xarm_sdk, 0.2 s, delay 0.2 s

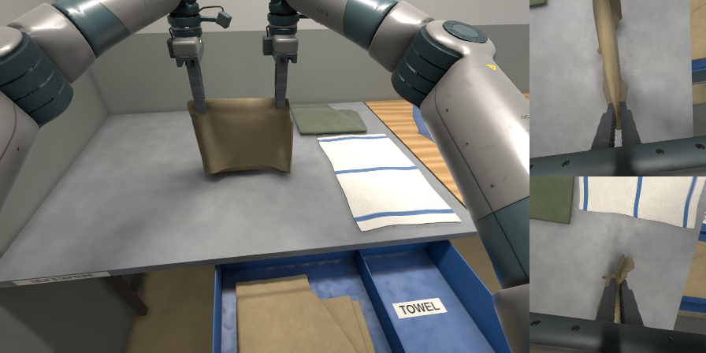R 753 -125 1019, 0 0 -100, -100 1 0, 8. L 756 84 1019, 0 0 -100, -100 2 0, 10. Base. Head -7 41. Camera 141 -10 1304, 74 -9 -66, -12 -99 0
right.set_servo_cartesian([752.6, -125.3, 1019.3, 180.0, 0.0, -90.8])
right.set_gripper_position(56)
left.set_servo_cartesian([756.4, 84.2, 1019.2, 179.9, 0.0, -91.0])
left.set_gripper_position(68)
base.move(0.0, 0.0, 0.0)
head.move(-6.9, 41.3)

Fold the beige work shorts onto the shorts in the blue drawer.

right.set_servo_cartesian([752.4, -125.6, 1046.2, 180.0, -0.1, -90.8])
right.set_gripper_position(46)
left.set_servo_cartesian([755.9, 83.6, 1046.2, 179.8, 0.1, -91.0])
left.set_gripper_position(52)
base.move(0.1, 0.0, 0.0)
